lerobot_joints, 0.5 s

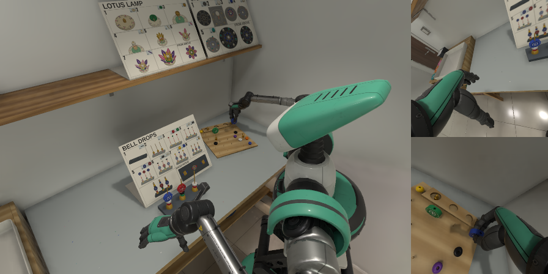R joints 89 96 -92 79 70 -47 40, 436 -707 85, 2 -1 -100, 69 -72 2, 8, tips 15 34 124, 23 56 126, 6 58 125, -10 42 56, -22 41 51. L joints 51 98 -26 136 81 -71 45, 415 299 231, -1 0 -100, -100 0 1, 96, tips 15 12 123, 21 -106 124, 4 -106 125, -13 -107 122, -28 -104 102. Torso joints 223. Base. Camera 180 654 883, 26 -78 -56, -95 -31 0
{"right_j1.pos": 89.3, "right_j2.pos": 96.1, "right_j3.pos": -91.9, "right_j4.pos": 78.8, "right_j5.pos": 69.8, "right_j6.pos": -47.1, "right_j7.pos": 40.0, "right_grip.pos": 8, "right_thumb_x.pos": 15.2, "right_thumb_y.pos": 34.4, "right_thumb_z.pos": 124.0, "right_index_x.pos": 23.4, "right_index_y.pos": 56.3, "right_index_z.pos": 125.7, "right_middle_x.pos": 5.9, "right_middle_y.pos": 57.7, "right_middle_z.pos": 125.3, "right_ring_x.pos": -9.8, "right_ring_y.pos": 42.0, "right_ring_z.pos": 56.3, "right_little_x.pos": -21.9, "right_little_y.pos": 41.4, "right_little_z.pos": 51.0, "left_j1.pos": 50.8, "left_j2.pos": 97.9, "left_j3.pos": -25.6, "left_j4.pos": 136.1, "left_j5.pos": 80.8, "left_j6.pos": -70.7, "left_j7.pos": 45.4, "left_grip.pos": 100, "left_thumb_x.pos": 15.1, "left_thumb_y.pos": 12.0, "left_thumb_z.pos": 123.1, "left_index_x.pos": 21.1, "left_index_y.pos": -105.7, "left_index_z.pos": 124.2, "left_middle_x.pos": 4.0, "left_middle_y.pos": -106.2, "left_middle_z.pos": 125.3, "left_ring_x.pos": -12.5, "left_ring_y.pos": -106.9, "left_ring_z.pos": 121.6, "left_little_x.pos": -28.1, "left_little_y.pos": -104.4, "left_little_z.pos": 102.2, "t1.pos": 222.7, "forward.pos": 0.0, "left.pos": 0.0, "turn_left.pos": 0.0}

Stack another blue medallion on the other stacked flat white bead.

{"right_j1.pos": 97.0, "right_j2.pos": 100.5, "right_j3.pos": -93.3, "right_j4.pos": 103.1, "right_j5.pos": 59.6, "right_j6.pos": -59.9, "right_j7.pos": 54.5, "right_grip.pos": 0, "right_thumb_x.pos": 16.1, "right_thumb_y.pos": 45.2, "right_thumb_z.pos": 120.4, "right_index_x.pos": 22.4, "right_index_y.pos": 49.9, "right_index_z.pos": 123.5, "right_middle_x.pos": 6.2, "right_middle_y.pos": 53.2, "right_middle_z.pos": 123.0, "right_ring_x.pos": -9.9, "right_ring_y.pos": 41.6, "right_ring_z.pos": 56.2, "right_little_x.pos": -21.4, "right_little_y.pos": 41.0, "right_little_z.pos": 51.4, "left_j1.pos": 50.8, "left_j2.pos": 97.9, "left_j3.pos": -25.6, "left_j4.pos": 136.1, "left_j5.pos": 80.7, "left_j6.pos": -70.7, "left_j7.pos": 45.4, "left_grip.pos": 100, "left_thumb_x.pos": 15.1, "left_thumb_y.pos": 12.0, "left_thumb_z.pos": 123.1, "left_index_x.pos": 21.1, "left_index_y.pos": -105.7, "left_index_z.pos": 124.2, "left_middle_x.pos": 4.0, "left_middle_y.pos": -106.2, "left_middle_z.pos": 125.3, "left_ring_x.pos": -12.5, "left_ring_y.pos": -106.9, "left_ring_z.pos": 121.6, "left_little_x.pos": -28.1, "left_little_y.pos": -104.4, "left_little_z.pos": 102.2, "t1.pos": 222.8, "forward.pos": 0.0, "left.pos": 0.0, "turn_left.pos": 0.0}
